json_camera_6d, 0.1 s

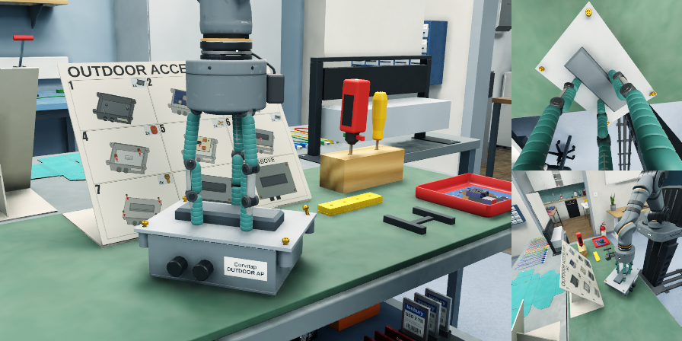R -38 55 705, -1 97 24, 31 -22 92, 62. Camera 314, 1 -97 -24
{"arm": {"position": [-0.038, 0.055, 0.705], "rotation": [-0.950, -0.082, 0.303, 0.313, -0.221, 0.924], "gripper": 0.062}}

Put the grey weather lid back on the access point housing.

{"arm": {"position": [-0.035, 0.055, 0.704], "rotation": [-0.950, -0.082, 0.303, 0.314, -0.218, 0.924], "gripper": 0.050}}
